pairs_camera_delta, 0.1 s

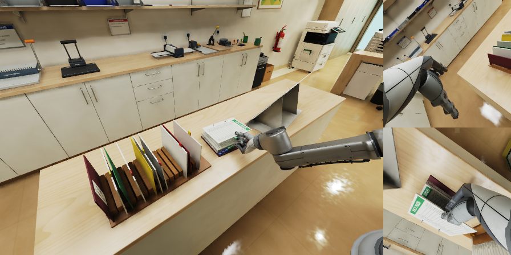R 223 38 784, -47 -46 75, 3 84 54, 0, tips 18 45 134, 18 58 135, 7 49 67, -11 47 60. L -574 67 253, 0 79 61, 25 60 -77, 104, tips 9 10 133, 25 -112 135, 6 -113 135, -11 -113 131. Base. Head -14 38. Camera 587, 0 -79 -62

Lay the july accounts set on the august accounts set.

R: position x=+0 y=+1 z=+3 rotation rx=+0.0 ry=+0.0 rz=+0.0 thumb thumb_x=+5 thumb_y=+39 thumb_z=-23 index index_x=+9 index_y=-41 index_z=-27 middle middle_x=+0 middle_y=+0 middle_z=+0 | L: position x=+0 y=+0 z=+0 | base forward=+0 left=+0 turn_left=+0.0
